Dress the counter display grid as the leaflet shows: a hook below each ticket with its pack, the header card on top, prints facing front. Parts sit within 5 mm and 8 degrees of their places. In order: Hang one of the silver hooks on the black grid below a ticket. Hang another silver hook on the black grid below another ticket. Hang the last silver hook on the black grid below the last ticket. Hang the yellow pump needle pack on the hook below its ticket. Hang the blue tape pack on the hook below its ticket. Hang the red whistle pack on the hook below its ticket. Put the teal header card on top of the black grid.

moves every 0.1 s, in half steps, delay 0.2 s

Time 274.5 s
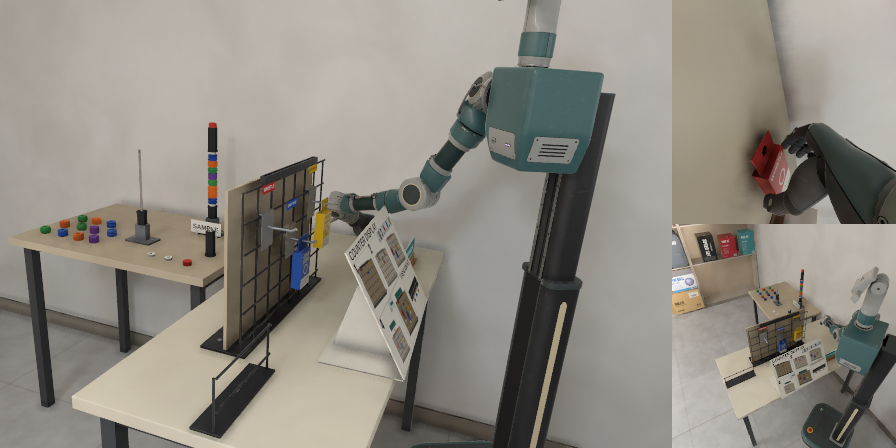C516 R541646684567572481526501596064t515508625i521586625m504588625r488589622l472590609e563577621

hold
hold
Rt500503500i500498500m500497500r500498500l500498500
Rt500509500i500492500m500492500r500493500l500492500
Rt500512500i500488500m500488500r500489500l500488500
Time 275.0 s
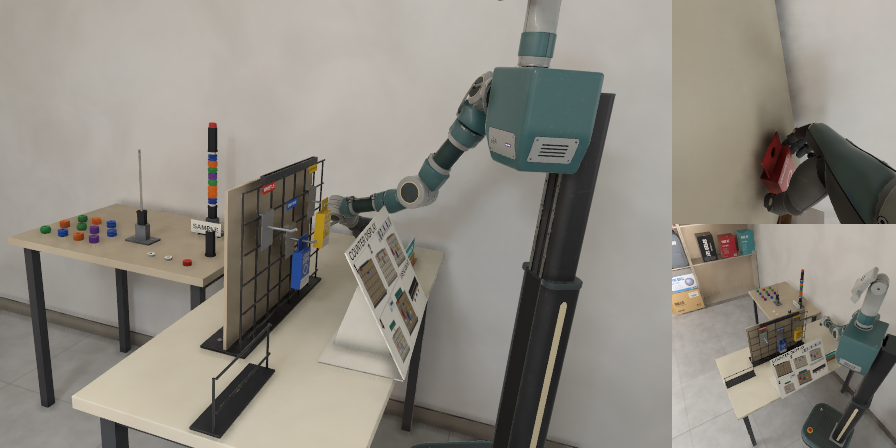C516 R541647684566572481526501596066t515506624i521588625m504588626r488589622l472589609e563577621

Rt500501500i500499500m500499500r500493500l500495500
Rt500505500i500499500m500500499r500495499l500498500
Rt500511499i500497500m500499499
R503494500t501514498i500494499m500496499r500499500
R503478497i500493499
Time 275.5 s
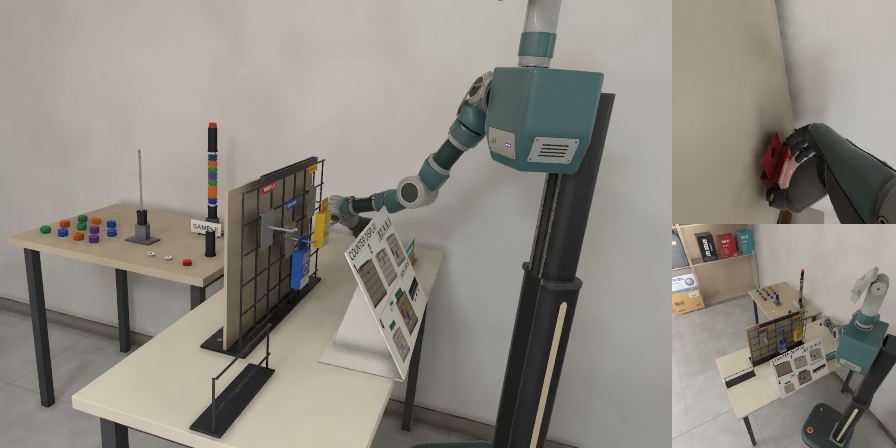C516 R541647684566572481526501596052t515514625i521582626m504582625r488578621l472580609e563577621

R501460499t500513498i500490499m501493499r500497500l500497500
R493438505505496507500
R484422512511492515500m500493499
R473414521517488526500
R463412531523484534500
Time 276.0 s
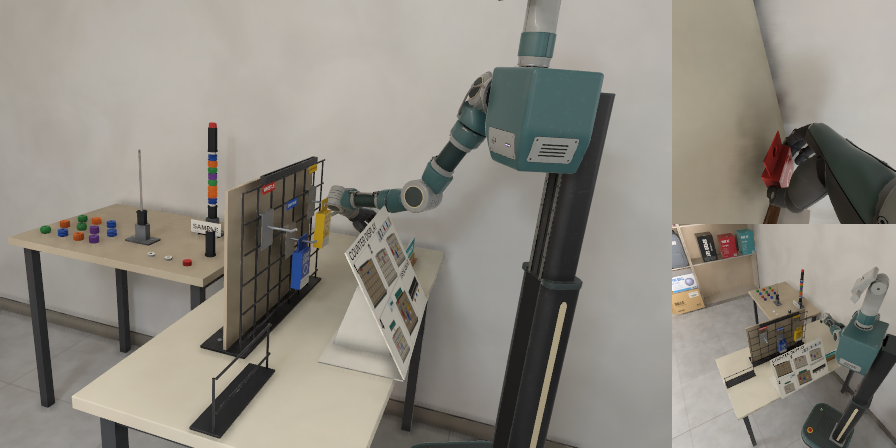C516 R539635686563577486524498597050t515515624i521581625m504581625r488575621l472577609e567580618

R461408534526484540500
R465406533523484540500
R469402528520486540500
R474400525519488539500
R478398521517488537500e509500511
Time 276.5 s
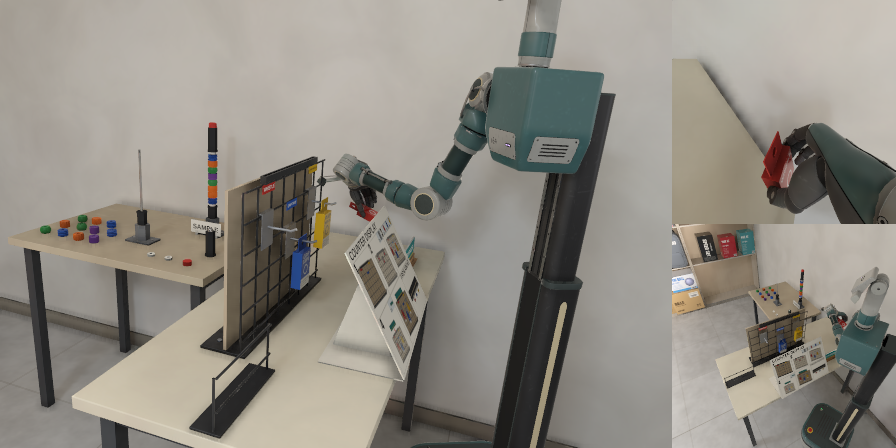C516 R528611696532594510513485598050t515515624i521580625m504581625r488575621l472577609e573583615

R481396518515490538500e503498514
R485394513513494536500e494494513
R488394508510496536500
R490394502506498535500
R490394496504500534500
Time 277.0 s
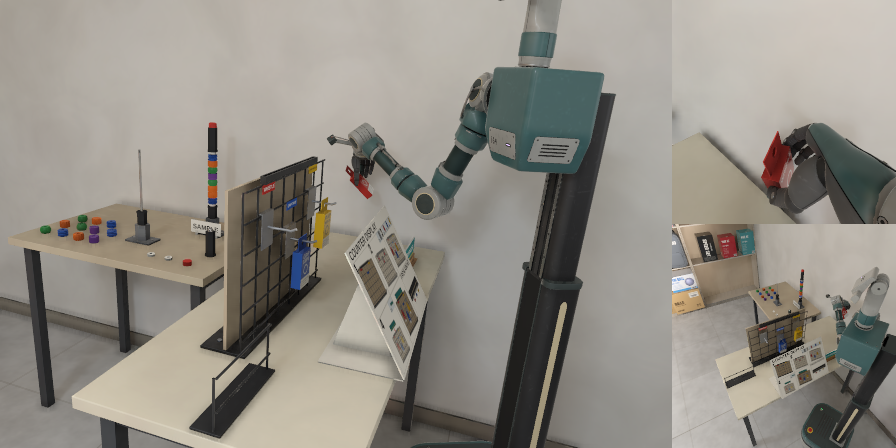C516 R521584702497597524513477596050t515515624i521580625m504581625r488575621l472577609e573583617

R490400491504504531500
R488412484503506530500e461480508
R491434481500506524500
R495456485499506516500t501514498
R498478493499504507500
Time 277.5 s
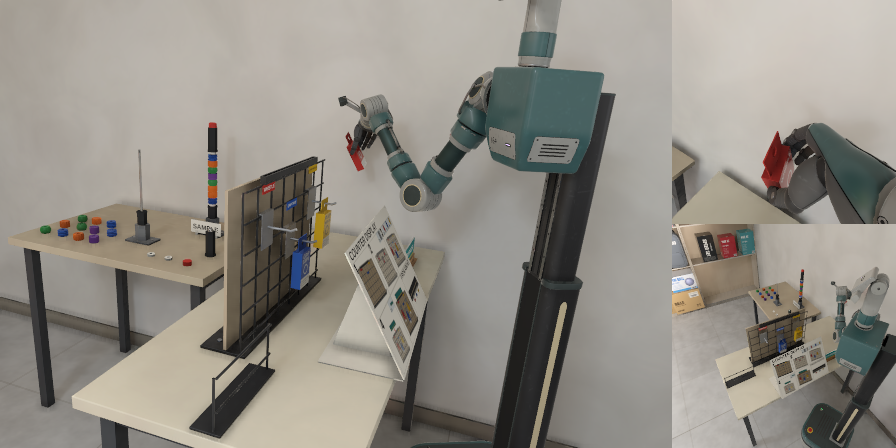C516 R516559699471592527523479595050t515515624i521580625m504581625r488575621l472577609e563578618

R500492497
hold
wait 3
R504500496
hold
hold
